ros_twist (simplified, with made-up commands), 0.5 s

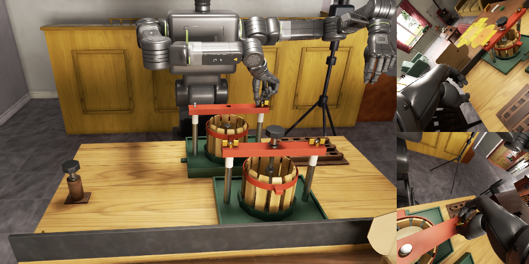R 288 200 247, 0 -1 -100, -66 75 0, 21, tips 15 28 124, 24 65 125, 7 65 125, -10 40 66, -22 39 60. L 419 506 369, 0 0 -100, -96 26 0, 19, tips 15 -29 125, 24 -64 126, 7 -64 126, -10 -40 66, -21 -39 60. Base. Camera 1340 -110 674, -88 7 -46, 7 100 0

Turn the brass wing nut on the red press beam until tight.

right_twist: {linear: {x: -0.004, y: 0.009, z: 0.000}, angular: {x: -0.01, y: -0.01, z: -1.41}}
right_gripper: {position: 0.011}
right_thumb: {thumb_x: 0.002, thumb_y: 0.001, thumb_z: 0.001}
right_index: {index_x: 0.000, index_y: 0.000, index_z: 0.000}
right_middle: {middle_x: 0.000, middle_y: 0.000, middle_z: 0.000}
right_ring: {ring_x: 0.000, ring_y: 0.000, ring_z: 0.000}
right_little: {little_x: 0.000, little_y: 0.000, little_z: 0.000}
left_twist: {linear: {x: -0.002, y: 0.000, z: 0.001}, angular: {x: 0.00, y: 0.00, z: 0.00}}
left_gripper: {position: 0.019}
left_thumb: {thumb_x: 0.000, thumb_y: 0.000, thumb_z: 0.000}
left_index: {index_x: 0.000, index_y: 0.000, index_z: 0.000}
left_middle: {middle_x: 0.000, middle_y: 0.000, middle_z: 0.000}
left_ring: {ring_x: 0.000, ring_y: 0.000, ring_z: 0.000}
left_little: {little_x: 0.000, little_y: 0.000, little_z: 0.000}
cmd_vel: {linear: {x: 0.000, y: 0.000}, angular: {z: 0.000}}
